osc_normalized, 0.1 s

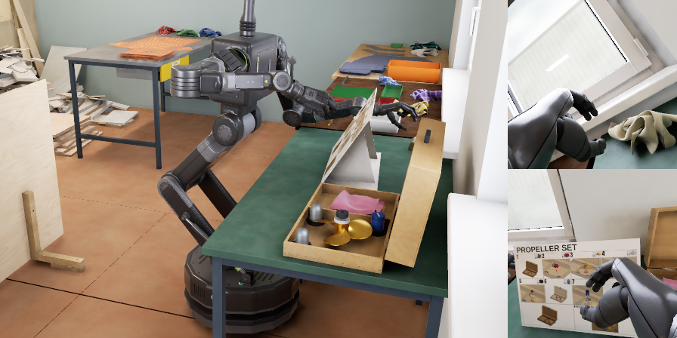R 391 -196 1042, 7 71 -70, 100 -1 9, 30, tips 15 25 124, 23 70 126, 6 69 125, -10 40 66, -22 39 60. L 612 321 888, 77 3 -64, -63 -12 -76, 40, tips 15 -19 125, 24 -74 125, 6 -74 125, -10 -40 66, -21 -39 60. Base. Camera 944 -2052 1556, -37 86 -36, 91 41 2

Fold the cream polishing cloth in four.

[0.000, 0.000, 0.000, 0.000, 0.000, 0.000, 0.38, 0.000, 0.000, 0.000, 0.000, 0.000, 0.000, 0.000, 0.000, 0.000, 0.000, 0.000, 0.000, 0.000, 0.000, 0.000, -0.010, -0.002, -0.002, 0.000, 0.000, 0.000, 0.17, 0.000, 0.000, 0.000, 0.000, 0.000, 0.000, 0.000, 0.000, 0.000, 0.000, 0.000, 0.000, 0.000, 0.000, 0.000, 0.000, 0.000, 0.000]
